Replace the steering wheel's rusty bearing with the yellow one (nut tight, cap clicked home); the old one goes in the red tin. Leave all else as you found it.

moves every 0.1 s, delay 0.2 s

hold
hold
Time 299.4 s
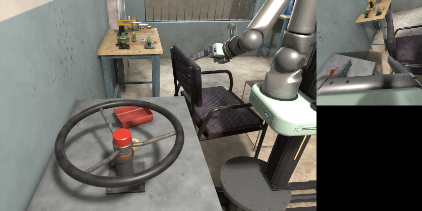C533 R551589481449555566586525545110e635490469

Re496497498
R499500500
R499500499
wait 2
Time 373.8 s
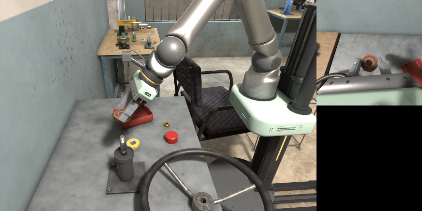C533 R470594384438578488482501598050e563507447

R497515554500516499500
R498517554501516499500
R498519553501516500500
R497521553501516501500
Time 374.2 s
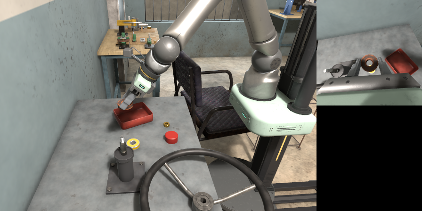C533 R469600408439579503506501600050e565504451

R498523551501516501500
R498525550501516501500
R498528548502515502500
R498530545502515503500
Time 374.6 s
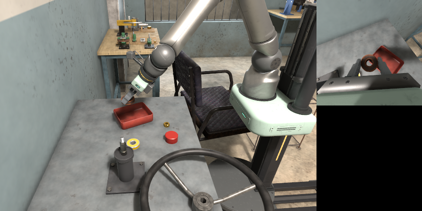C533 R468612435442579521533500594050e563505451

R499533537501512503500e482515494
R499533527501508502500
R499526515
R500517504500501501500
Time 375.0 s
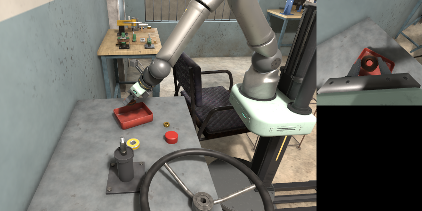C533 R467625450444576532549499587050e557510449

R501508500
hold
hold
hold
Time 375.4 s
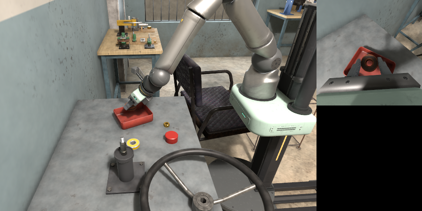C533 R467631452443575533551500586050e553515447

R501505499
R501511499
R502518498
R503523497
R502521497
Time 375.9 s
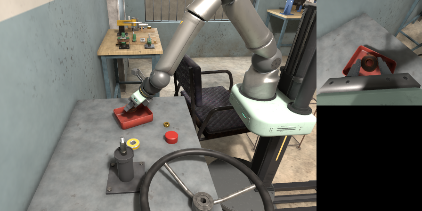C533 R467635452443575533551500586050e551517445

R501516498
R501510499
R500506500
R500502500
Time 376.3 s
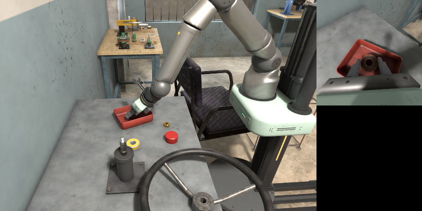C533 R468643451443575534551500586050e547522442

hold
hold
R500501500500500500514
hold
hold
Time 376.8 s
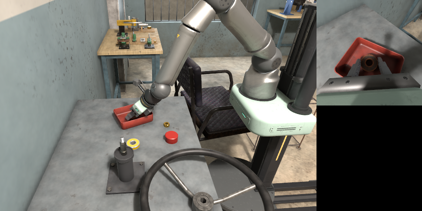C533 R468644451443575533551500586054e547522442

hold
R500496500
R500488500
R500479500
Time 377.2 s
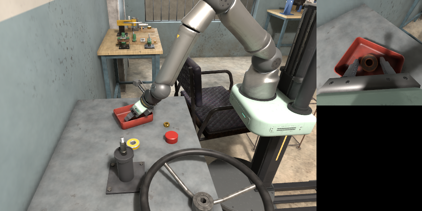C533 R468644451443575533551500586064e547522442

R500472500
R501472492500497499500
R503476477499491498500
R504482464499486498500
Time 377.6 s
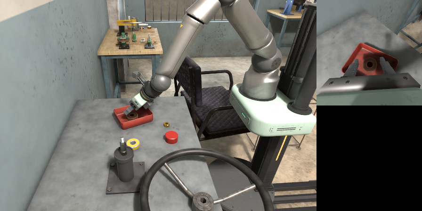C533 R468634451443575533550500587064e551517444

R504488457500484499500
R504493453500482500506
R505496451499481500500
R505498451499482501500
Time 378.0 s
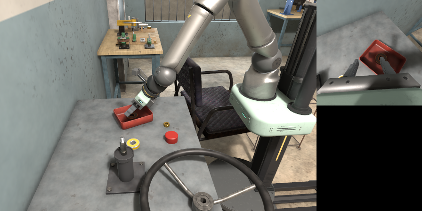C533 R470627431438577517526499596068e558511444

R505501451500482502500
R505507457500485502500
R503513467500489502500
R502516479500494501500
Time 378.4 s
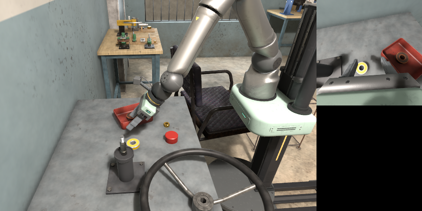C533 R473627411435576500501500600070e559512440

R501515491
R500511499
hold
hold
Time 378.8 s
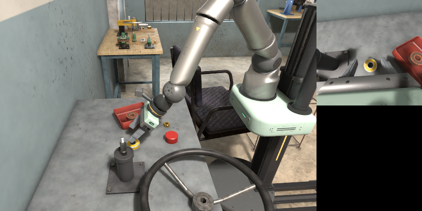C533 R473634405434575497495500600070e555516437

hold
R500508501
R500517501
R500522501
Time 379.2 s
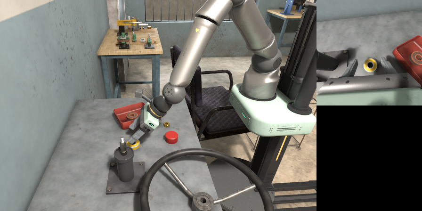C533 R473634405434575497495500600070e555516437

R500522500
R500517500
R500510500
R501505500
